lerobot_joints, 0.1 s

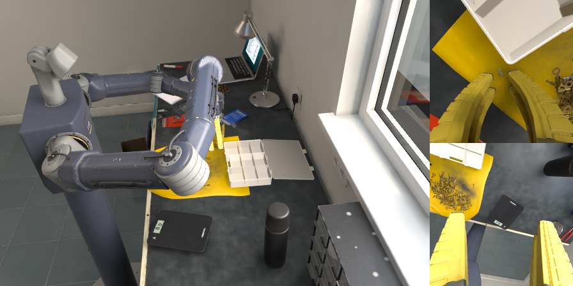R joints 116 43 -91 113 -107 122 -151, 485 -207 1253, 0 0 -100, 0 -100 0, 110. L joints 64 36 -74 94 -147 112 -21, 603 208 877, 0 0 -100, -64 -77 0, 24. Camera 286 -1154 2006, 17 76 -63, 96 -26 -6
{"right_j1.pos": 116.4, "right_j2.pos": 43.4, "right_j3.pos": -90.6, "right_j4.pos": 112.9, "right_j5.pos": -107.3, "right_j6.pos": 121.9, "right_j7.pos": -150.6, "right_grip.pos": 100, "left_j1.pos": 64.2, "left_j2.pos": 36.1, "left_j3.pos": -74.3, "left_j4.pos": 94.4, "left_j5.pos": -146.6, "left_j6.pos": 111.5, "left_j7.pos": -21.0, "left_grip.pos": 22}

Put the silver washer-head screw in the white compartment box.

{"right_j1.pos": 116.4, "right_j2.pos": 43.4, "right_j3.pos": -90.6, "right_j4.pos": 112.9, "right_j5.pos": -107.3, "right_j6.pos": 121.9, "right_j7.pos": -150.6, "right_grip.pos": 100, "left_j1.pos": 63.8, "left_j2.pos": 36.0, "left_j3.pos": -74.4, "left_j4.pos": 94.2, "left_j5.pos": -146.7, "left_j6.pos": 111.0, "left_j7.pos": -20.9, "left_grip.pos": 21}
